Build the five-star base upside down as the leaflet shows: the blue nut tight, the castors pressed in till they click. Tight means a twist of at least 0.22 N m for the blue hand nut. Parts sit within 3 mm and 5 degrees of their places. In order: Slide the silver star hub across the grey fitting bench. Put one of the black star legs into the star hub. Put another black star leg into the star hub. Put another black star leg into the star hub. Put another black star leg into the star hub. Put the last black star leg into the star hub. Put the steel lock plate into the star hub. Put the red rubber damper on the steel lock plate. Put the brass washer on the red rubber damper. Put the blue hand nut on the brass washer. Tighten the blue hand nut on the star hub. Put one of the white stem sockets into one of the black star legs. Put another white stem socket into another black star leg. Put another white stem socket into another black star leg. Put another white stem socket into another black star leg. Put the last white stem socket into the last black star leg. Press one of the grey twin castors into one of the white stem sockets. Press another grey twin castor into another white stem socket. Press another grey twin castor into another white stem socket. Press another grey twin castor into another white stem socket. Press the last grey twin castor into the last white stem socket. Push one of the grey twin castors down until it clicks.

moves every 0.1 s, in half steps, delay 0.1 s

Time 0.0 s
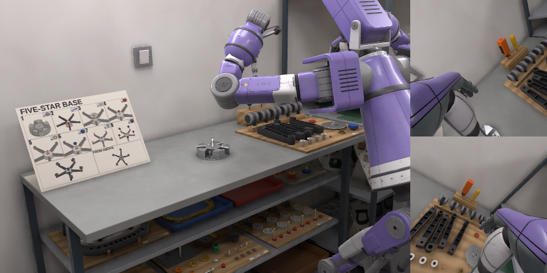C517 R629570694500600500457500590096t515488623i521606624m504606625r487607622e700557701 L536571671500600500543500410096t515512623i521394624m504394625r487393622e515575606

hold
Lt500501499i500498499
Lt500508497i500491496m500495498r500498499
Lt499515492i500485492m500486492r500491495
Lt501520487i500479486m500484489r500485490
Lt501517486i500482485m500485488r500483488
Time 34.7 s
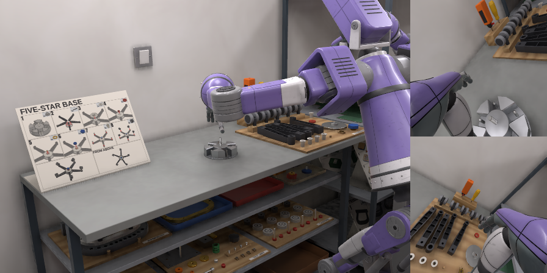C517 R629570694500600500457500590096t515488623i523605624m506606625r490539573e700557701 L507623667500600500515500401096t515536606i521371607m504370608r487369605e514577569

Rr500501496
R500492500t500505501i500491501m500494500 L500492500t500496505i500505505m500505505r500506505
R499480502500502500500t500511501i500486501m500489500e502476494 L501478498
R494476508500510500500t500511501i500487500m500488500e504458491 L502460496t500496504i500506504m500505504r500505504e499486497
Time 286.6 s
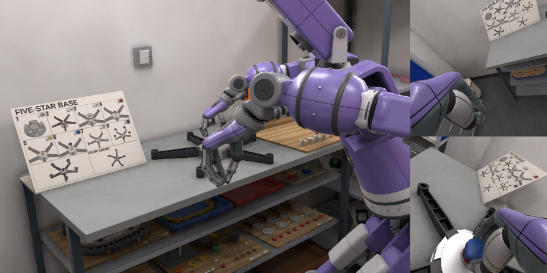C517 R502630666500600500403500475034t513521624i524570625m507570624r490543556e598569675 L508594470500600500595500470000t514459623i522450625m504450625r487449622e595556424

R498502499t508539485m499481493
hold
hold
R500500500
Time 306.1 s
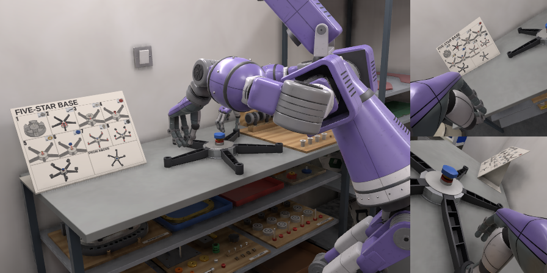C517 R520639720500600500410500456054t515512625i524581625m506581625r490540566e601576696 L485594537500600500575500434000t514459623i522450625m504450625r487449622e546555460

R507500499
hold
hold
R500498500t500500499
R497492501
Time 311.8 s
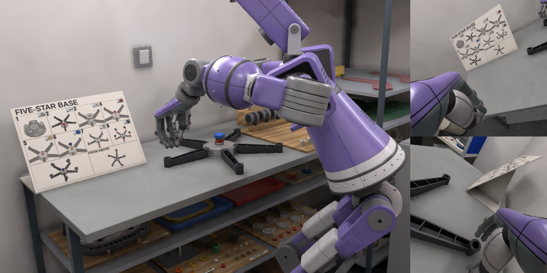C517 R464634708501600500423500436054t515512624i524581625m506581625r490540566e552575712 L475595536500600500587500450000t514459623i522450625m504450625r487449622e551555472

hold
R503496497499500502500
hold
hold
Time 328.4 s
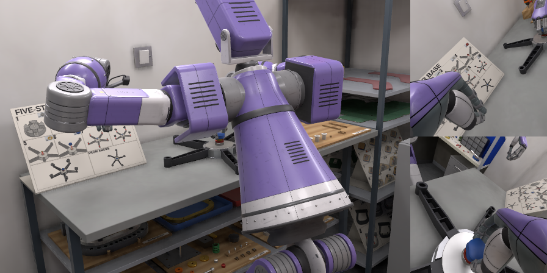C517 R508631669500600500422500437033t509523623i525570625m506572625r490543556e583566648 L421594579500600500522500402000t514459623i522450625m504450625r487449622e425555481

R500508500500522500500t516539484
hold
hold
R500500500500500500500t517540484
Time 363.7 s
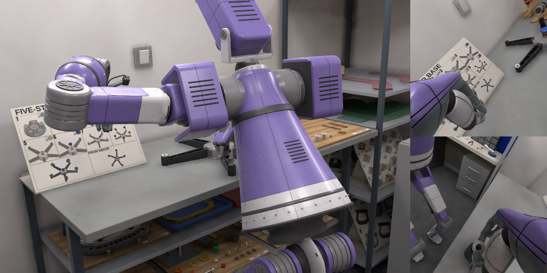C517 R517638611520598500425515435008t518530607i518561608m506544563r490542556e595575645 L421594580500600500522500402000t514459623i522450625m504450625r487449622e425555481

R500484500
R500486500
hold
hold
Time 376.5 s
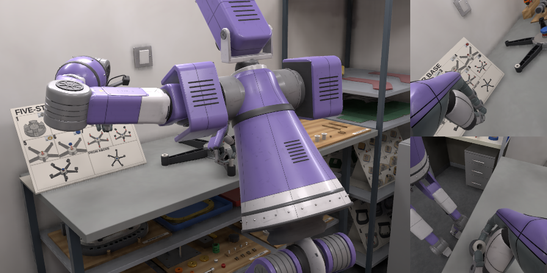C517 R517639611547588492429533438008t517530606i518562608m506545562r489543556e580575648 L421594579500600500522500402000t514459623i522450625m504450625r487449622e425555481

hold
R500504500
R500506500
hold
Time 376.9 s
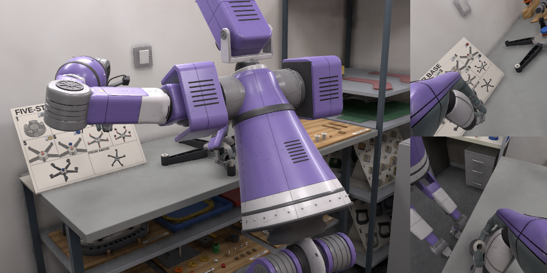C517 R517640611547588492429533438008t517530606i518562608m506545562r489543556e580576648 L421594579500600500522500402000t514459623i522450625m504450625r487449622e425555481

hold
R502504501
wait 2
R500500500
hold
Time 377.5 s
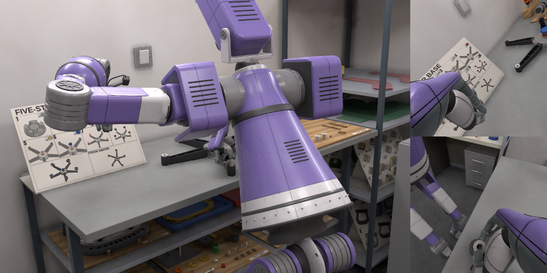C517 R517640611547588492429532438008t517530606i518562608m506545562r489543556e581576648 L421594579500600500522500402000t514459623i522450625m504450625r487449622e425555481

hold
hold
hold
R500494500
R500486500
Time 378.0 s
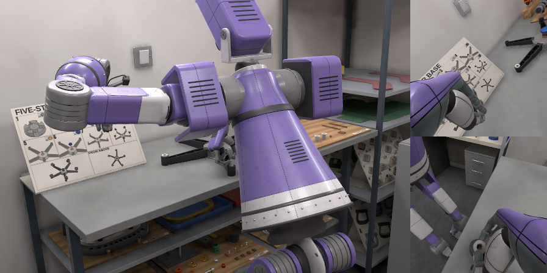C517 R517640611547588492429533438008t517530606i518562608m506545562r489543556e580576648 L421594579500600500522500402000t514459623i522450625m504450625r487449622e425555481

R500482500
R500484500t501502499
hold
hold
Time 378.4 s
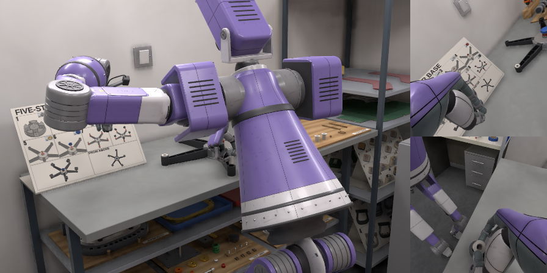C517 R517636611547588492429533438008t517530607i518562608m506545562r489543556e581574648 L421594579500600500522500402000t514459623i522450625m504450625r487449622e425555481

hold
R501500498501498503500
R501498498504498506500
R502498496508496512500
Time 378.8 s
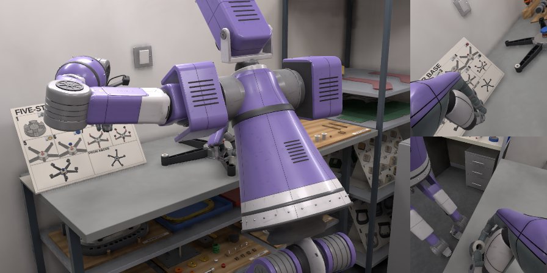C517 R517636611546588493429532438008t518530607i518562608m506545562r489543556e581574648 L421594580500600500522500402000t514459623i522450625m504450625r487449622e425555481

R500498496509496515500
R501498494509494515500
R501498494508496512500
R502498496507496509500
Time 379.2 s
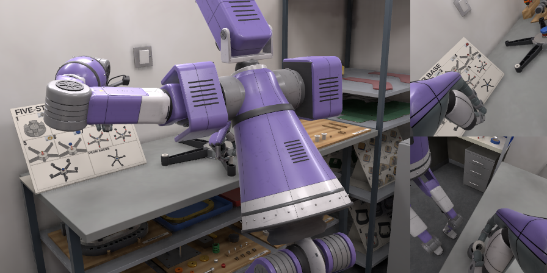C517 R517636611538593500428529437008t518530607i518562608m506545562r489543556e584573648 L421594580500600500522500402000t514459623i522450625m504450625r487449622e425555481

R501500498505498509500
hold
hold
hold
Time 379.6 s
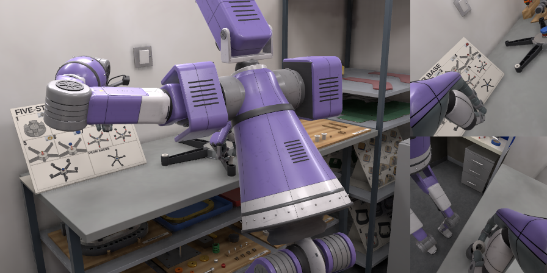C517 R517636610533594503427527437008t518530607i518562608m506545562r489543556e587573647 L421594580500600500522500402000t514459623i522450625m504450625r487449622e425555481

R500500500500500496500
R500500500498502490500
R500502500497502486500
R497502501497504486500
R497500501497504488500
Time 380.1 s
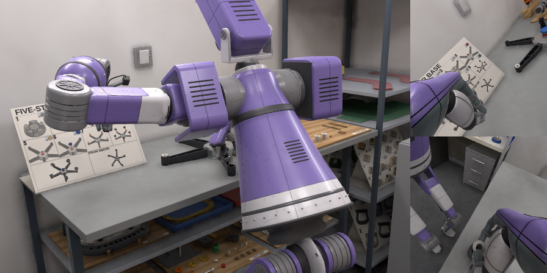C517 R517636610539592501428531438008t518530607i518562608m506545562r489543556e584573648 L421594579500600500522500402000t514459623i522450625m504450625r487449622e425555481

R500500500498502490500
hold
hold
hold
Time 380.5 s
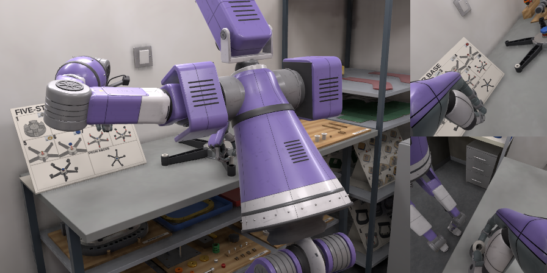C517 R517636610545589499430535438008t518530607i518562608m506545562r489543556e581573648 L421594580500600500522500402000t514459623i522450625m504450625r487449622e425555481

R499504502499502497500
R499506502498502495500
R500510500
R500510500
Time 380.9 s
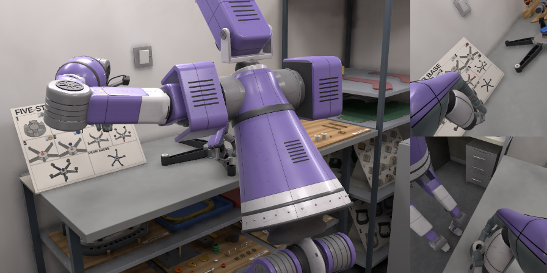C517 R517637610547588498430536438008t518530607i518562608m506545562r489543556e580573648 L421594580500600500522500402000t514459623i522450625m504450625r487449622e425555481

R500512500
R500512500
R500512500t499503497
R500500500
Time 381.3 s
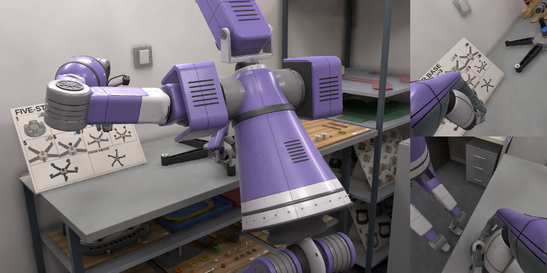C517 R517639611547588498430536438009t518529607i518561607m506545562r489543556e579574648 L421594580500600500522500402000t514459623i522450625m504450625r487449622e425555481

R501498498
hold
hold
hold
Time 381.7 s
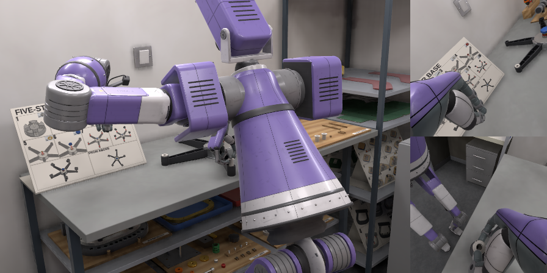C517 R517638611547588498430536438008t518530606i518562608m506545562r489543556e580574648 L421594580500600500522500402000t514459623i522450625m504450625r487449622e425555481

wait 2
R501502498
hold
R501504498498500499500
hold
R501502498
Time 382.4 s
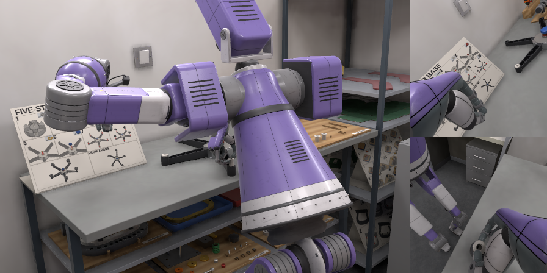C517 R517638610547588498430536438008t518530606i518562607m506545562r489543556e580574648 L421594580500600500522500402000t514459623i522450625m504450625r487449622e425555481

R501498498
hold
R502502501
R501504503
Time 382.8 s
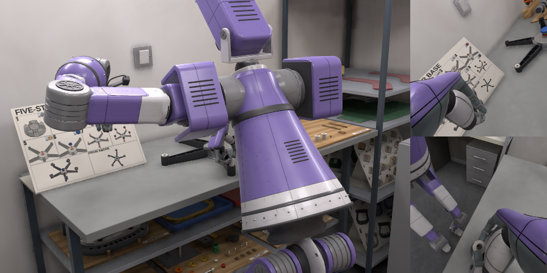C517 R517638610547588497430536438008t518530606i518562608m506545562r489543556e580574648 L421594579500600500522500402000t514459623i522450625m504450625r487449622e425555481

R500504500
R500506500
R502504501
R501502498
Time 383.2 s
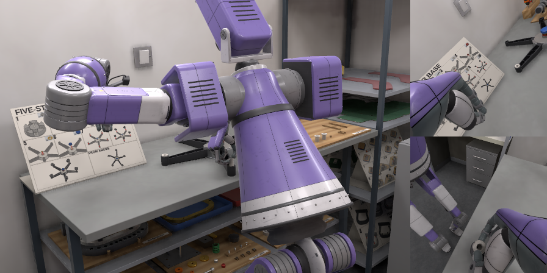C517 R517638610547588497430536438008t518530606i518562607m506545562r489543556e580574648 L421594580500600500522500402000t514459623i522450625m504450625r487449622e425555481

R499500497
R498502499
hold
R500504500
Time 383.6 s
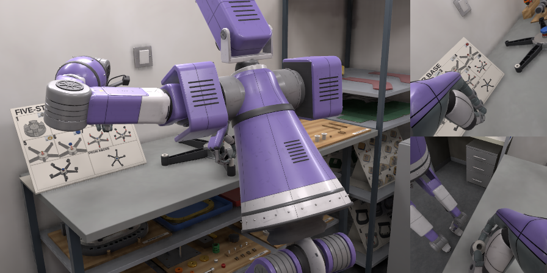C517 R517638610547588497430536438008t518530606i518562608m506545562r489543556e579574648 L421594580500600500522500402000t514459623i522450625m504450625r487449622e425555481

hold
R498504499
R497502501
hold
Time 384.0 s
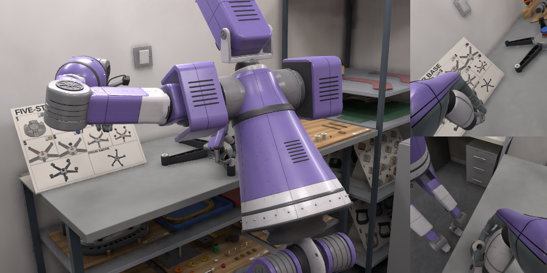C517 R517638610547588497430536438008t518530606i518562607m506545562r489543556e579575648 L421594580500600500522500402000t514459623i522450625m504450625r487449622e425555481

R500498500
R502496501
R503498503
R504498502
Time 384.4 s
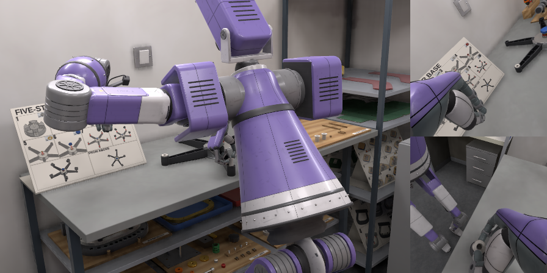C517 R517638611547588497430536438008t518531606i518562608m506545562r489543556e579574648 L421594579500600500522500402000t514459623i522450625m504450625r487449622e425555481

R503498499
R501500498
R500502500
R500504500t499502499
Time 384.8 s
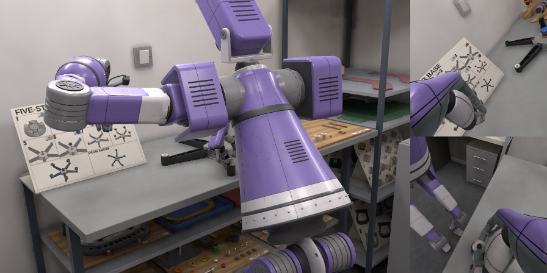C517 R517638611547588497430536438008t518531606i518562608m506545562r489543556e580574648 L421594579500600500522500402000t514459623i522450625m504450625r487449622e425555481

R500504500
R500504500
hold
hold
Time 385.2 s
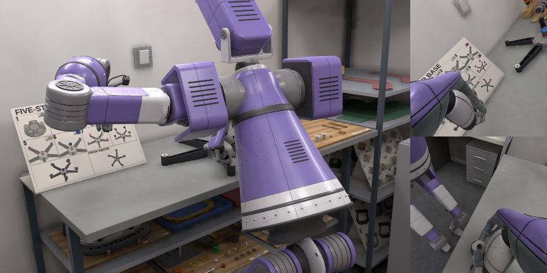C517 R517638611547588497430536438008t517530606i518562608m506545562r489543556e580574648 L421594580500600500522500402000t514459623i522450625m504450625r487449622e425555481

R503502497
R502500494
hold
R502500496
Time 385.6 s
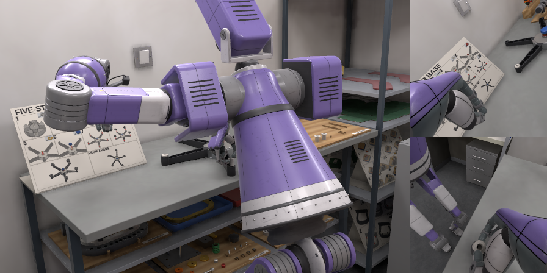C517 R517638610547588497430536438008t517530606i518562608m506545562r489543556e580574648 L421594580500600500522500402000t514459623i522450625m504450625r487449622e425555481

R500498496
R499500497
R497498501
R497498503
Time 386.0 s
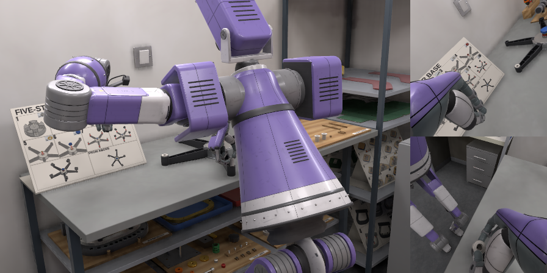C517 R517638610547588497430536438008t517530607i518562608m506545562r489543556e580574648 L421594579500600500522500402000t514459623i522450625m504450625r487449622e425555481

hold
R498502499
hold
R500504500
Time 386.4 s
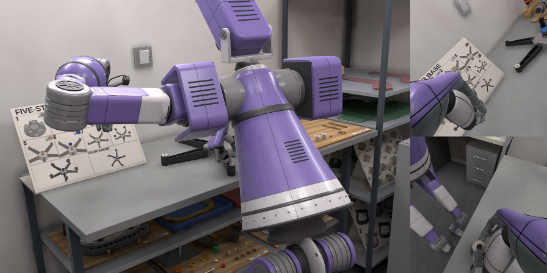C517 R517638610547588497430536438008t517530607i518562608m506545562r489543556e579574648 L421594580500600500522500402000t514459623i522450625m504450625r487449622e425555481

R500504500
R500506500
hold
hold
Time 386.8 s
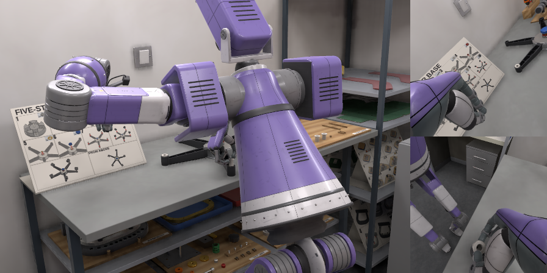C517 R517638610547588497430536438009t517530607i518562607m506545562r489543556e579575648 L421594580500600500522500402000t514459623i522450625m504450625r487449622e425555481

R501500498
R498498499
R497500501
R497498503
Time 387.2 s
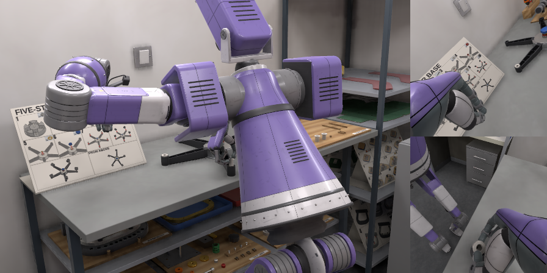C517 R517638610547588497430536438008t517530607i518562608m506545562r489543556e579575648 L421594580500600500522500402000t514459623i522450625m504450625r487449622e425555481

R498498504
R499500502
R500504500
hold
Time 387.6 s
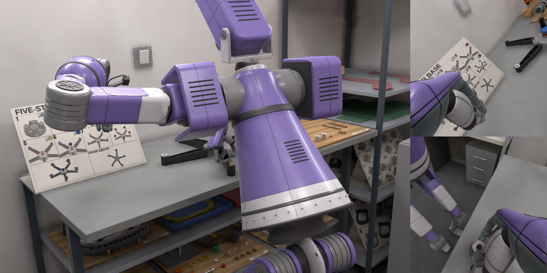C517 R516638610547588497430536438008t517530607i518562608m506545562r489543556e579575648 L421594580500600500522500402000t514459623i522450625m504450625r487449622e425555481

R500504500
hold
R503504499
R501502498
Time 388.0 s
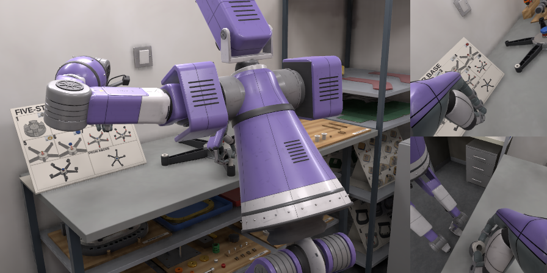C517 R516638611547588497430536438009t517530607i518561607m506545562r489543556e579575648 L421594580500600500522500402000t514459623i522450625m504450625r487449622e425555481

R502498501
R501500503t500503497
hold
R500504500
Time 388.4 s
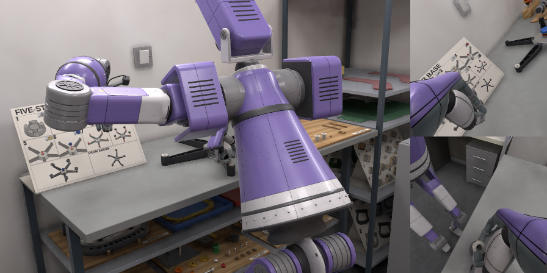C517 R517638611547588497430536438008t517530607i518562608m506545562r489543556e579575648 L421594579500600500522500402000t514459623i522450625m504450625r487449622e425555481

hold
R500504500
hold
R501506498
